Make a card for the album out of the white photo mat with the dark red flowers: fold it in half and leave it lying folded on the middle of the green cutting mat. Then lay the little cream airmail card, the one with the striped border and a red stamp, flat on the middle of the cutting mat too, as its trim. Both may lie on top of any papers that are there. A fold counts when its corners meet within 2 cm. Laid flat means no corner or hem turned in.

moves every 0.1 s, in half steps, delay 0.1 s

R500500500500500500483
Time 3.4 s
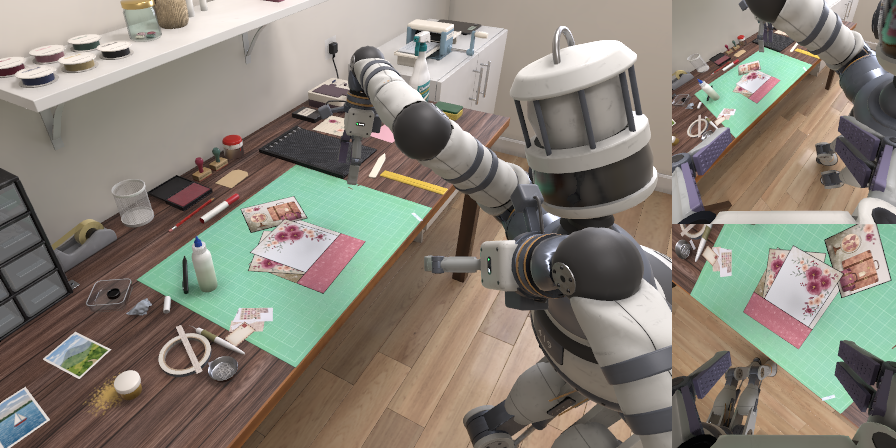C537 R503637482483597482495518598120e531586427 L542605371482563575598512514120e578607278

R490508499502492499500
R473520498506478498500
R460530500509466499500
R455534500509462499500
R455534500509460499500
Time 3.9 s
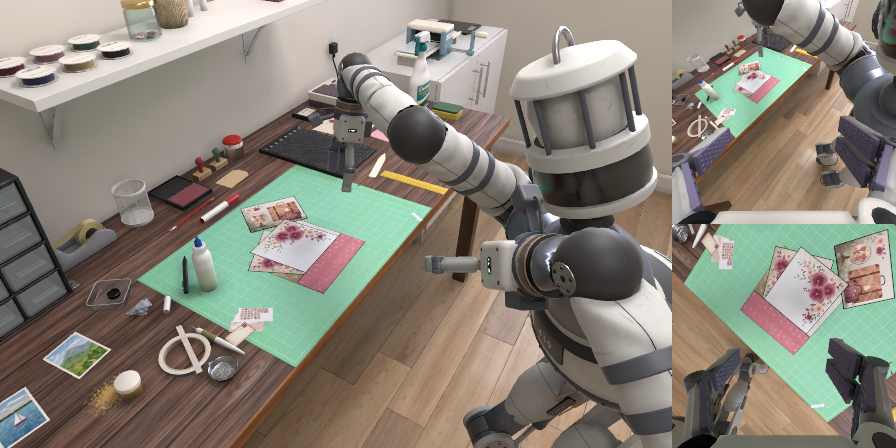C537 R496641482487598483476514596103e528588429 L542605371482563575598512514120e578607278

R457534499511462498500
R456532498511462498500
R456532498511462498500
R455534500510460501500
R458536501510462501500
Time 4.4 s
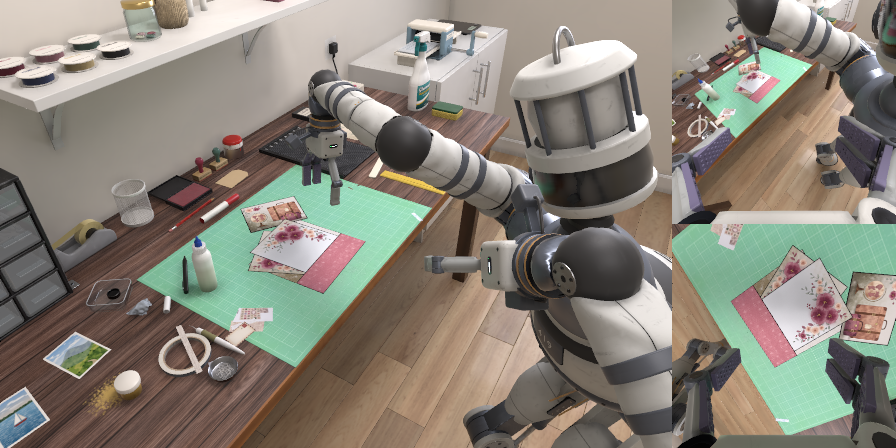C537 R485649482495599488447507584103e523594430 L542605371482563575598512514120e578607278

R458538501509462499500
R460540500511462498500
R462548500509462499500
R467554500510462501500
R467560500510462501500
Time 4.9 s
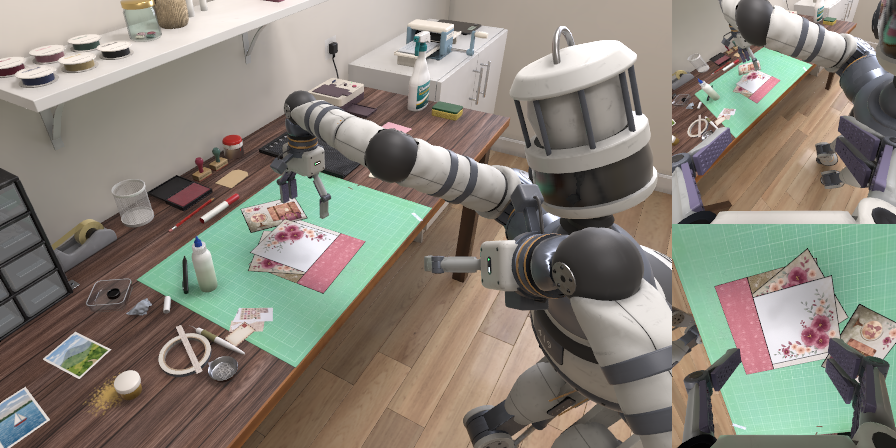C537 R476660482499600495423503563103e519600432 L542605371482563575598512514120e578607278

R468560499512462500500
R477548501509470499500
R488526500
hold
hold
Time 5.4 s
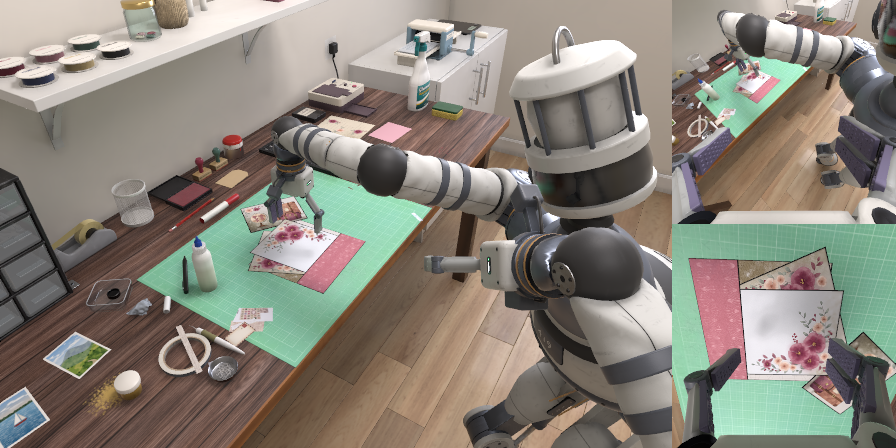C537 R471670482500600500412500547103e516606432 L542605371482563575598512514120e578607278

hold
R500522500
R500546500500502500500
R500564500
R499562498500504500500
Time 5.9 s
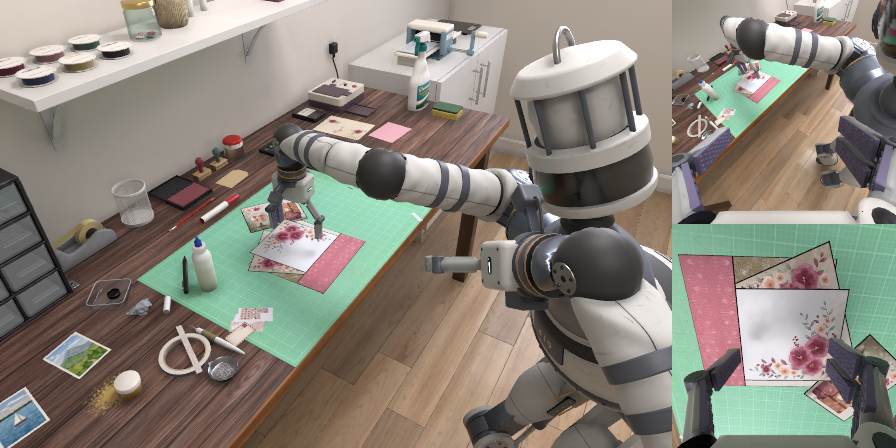C537 R471676482500600500412500548103e515609432 L542605371482563575598512514120e578607278

R499550498
R500536500
R500528500
R500526500
R500520500
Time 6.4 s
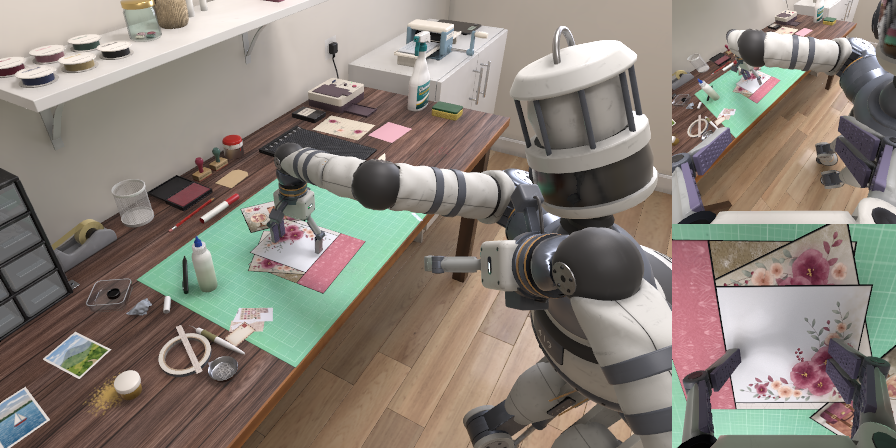C537 R471685482500600500413500549104e514613432 L543605371482563575598512514120e578607278

hold
hold
R498518501500500500490
R498518501500500500490
R498518501500500500490
hold
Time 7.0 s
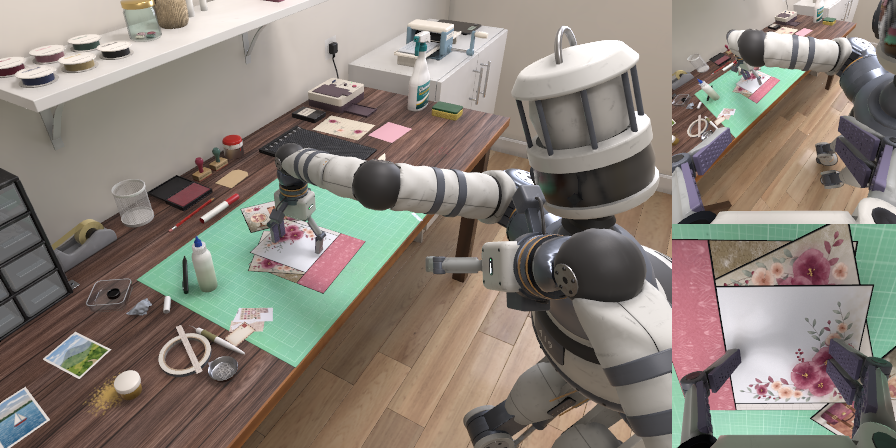C537 R471685482500600500413500549105e514613432 L543605371482563575598512514120e578607278

hold
R500522500500500500490
R500522500500500500490
R498526501500500500490
hold
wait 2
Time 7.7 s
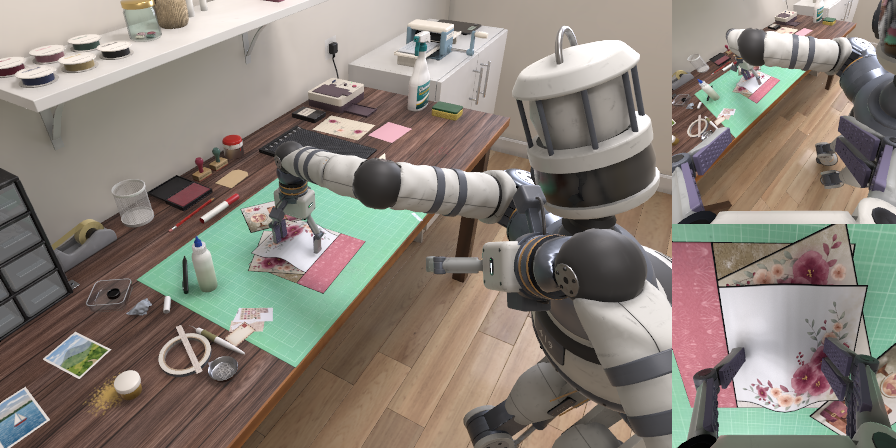C537 R471684482500600500413500549094e514612432 L543605371482563575598512514120e578607278

hold
hold
hold
R498528501500500500495
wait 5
R498522501500500500490
R498514501
R498512501
